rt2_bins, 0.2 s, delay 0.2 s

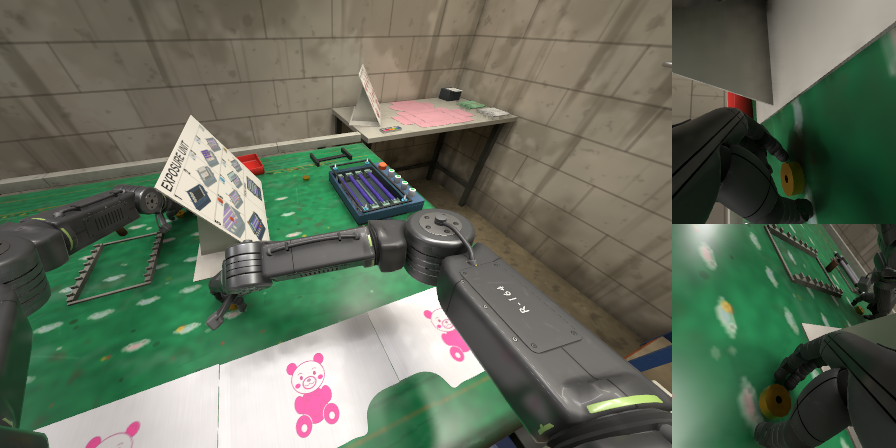R 390 229 13, 0 0 -100, 50 87 0, 40, tips 13 13 104, 20 66 105, 6 66 105, -8 34 55, -18 33 50. L 700 506 12, 30 51 -81, -86 50 0, 25, tips 12 -13 105, 12 -66 106, 5 -37 63, -8 -33 56, -18 -33 51. Base. Head 0 42. Camera 138 3 476, 74 0 -67, 0 -100 0

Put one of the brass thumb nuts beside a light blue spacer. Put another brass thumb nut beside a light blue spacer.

0 128 128 128 128 128 128 159 128 133 128 128 124 128 128 124 128 128 128 128 128 128 128 128 128 128 128 128 128 197 128 124 128 128 132 128 128 128 128 128 128 128 128 128 128 128 128 128 128 128
